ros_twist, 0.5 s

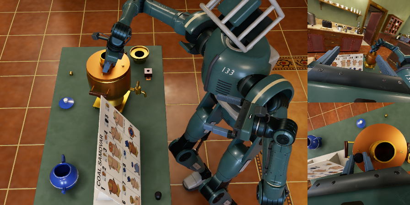R 425 -346 306, 30 -20 -93, -53 -85 1, 26. L 325 235 557, 57 -82 -7, -82 -57 3, 110. Base. Camera 858 767 1462, -33 -55 -76, -86 52 0

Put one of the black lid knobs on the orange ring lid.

right_twist: {linear: {x: 0.003, y: -0.001, z: -0.003}, angular: {x: 0.00, y: 0.00, z: 0.00}}
right_gripper: {position: 0.000}
left_twist: {linear: {x: 0.000, y: 0.000, z: 0.000}, angular: {x: 0.00, y: 0.00, z: 0.00}}
left_gripper: {position: 0.110}
cmd_vel: {linear: {x: 0.000, y: 0.000}, angular: {z: 0.000}}
